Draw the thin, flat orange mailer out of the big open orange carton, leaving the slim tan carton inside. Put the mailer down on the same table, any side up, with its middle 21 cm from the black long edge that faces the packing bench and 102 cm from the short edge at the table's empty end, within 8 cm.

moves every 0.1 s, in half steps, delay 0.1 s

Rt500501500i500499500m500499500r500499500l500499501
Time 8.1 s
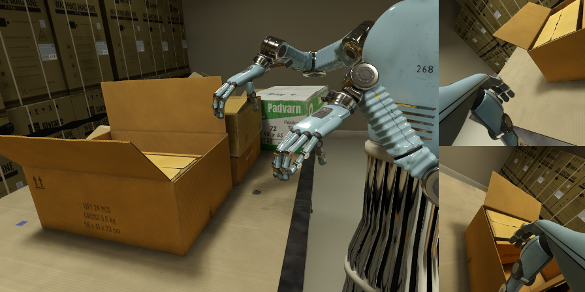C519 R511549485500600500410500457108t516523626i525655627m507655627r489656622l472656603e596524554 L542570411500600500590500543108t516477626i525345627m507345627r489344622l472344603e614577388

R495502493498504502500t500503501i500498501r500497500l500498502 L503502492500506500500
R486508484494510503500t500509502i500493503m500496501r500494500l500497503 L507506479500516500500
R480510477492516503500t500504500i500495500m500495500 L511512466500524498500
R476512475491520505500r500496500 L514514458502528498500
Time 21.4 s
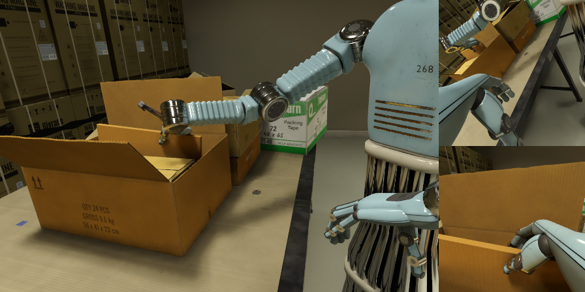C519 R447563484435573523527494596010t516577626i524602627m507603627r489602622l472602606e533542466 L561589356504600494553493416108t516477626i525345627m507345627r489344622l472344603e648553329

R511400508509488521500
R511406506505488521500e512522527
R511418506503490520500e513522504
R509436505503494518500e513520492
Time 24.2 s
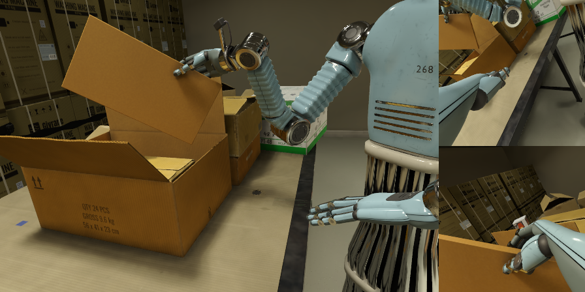C519 R471511464408532479477495597010t517576626i524602627m507602627r489602622l472601606e550562465 L561589356504600494553493416054t557360561i529296587m505282592r480295590l456325578e648554329

R563476432495468523500e524522513
R562492428495468523500e533528517 Lr500498496
R564510426497468521500e549538519
R566524426499468520500e563544527
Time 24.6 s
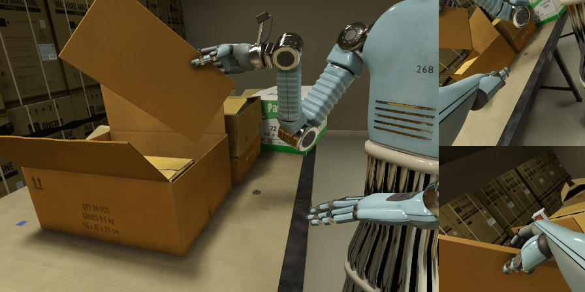C519 R487508445412515455453491588010t517576626i524602627m507602627r489602622l472601606e558569467 L561589356504600494553493416054t557360561i529296587m505282592r480295590l456324577e648554329

R565544434501470520500e574548550
R563562446505470519500e587548572 L501500506
R556578468511470517500e603542592 L500506524500502498500
R551590486514474512500e602526614 L501512546501506494500
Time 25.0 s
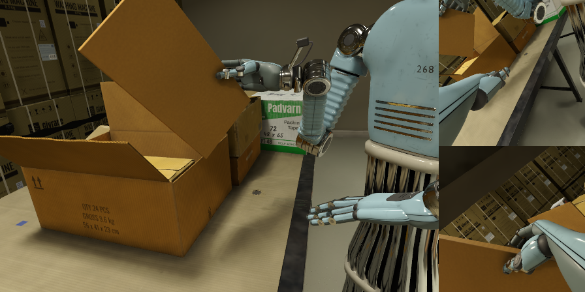C519 R501521435422507438438479576010t517576626i524602627m507602627r489602622l472601606e577579481 L561590360505600494552492415054t557360561i529296587m505282592r480295590l456324577e648554329

R545596505519478507500e590502630 L500516567502508490500
R540598522523480505500e581484636 L498518579502508490500l499499497
R536596537525484502500t501510496i500491497m499496498r500499501e572468631 L497520589502508490500
R531592548526488498500e564454620 L496522596502510488500
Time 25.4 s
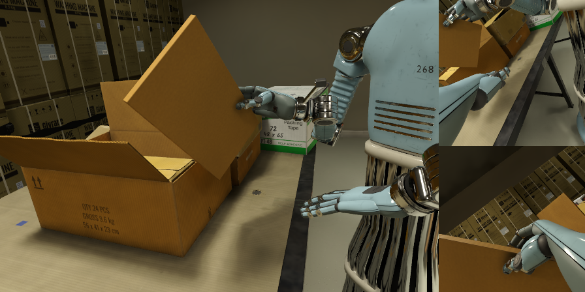C519 R510542441430516430430464562010t517576626i525602627m506602626r489602623l472601606e595576509 L561595378514599495546489412054t557360561i529296587m505282592r480295590l456325579e641558332

R531584556526492496500e558444607 L492520598501510490500
R528576565527494494500 L490518598501508490500
R529568571529496490500 L488516599503506492500
R529564577529498488500 L484514599503504493500
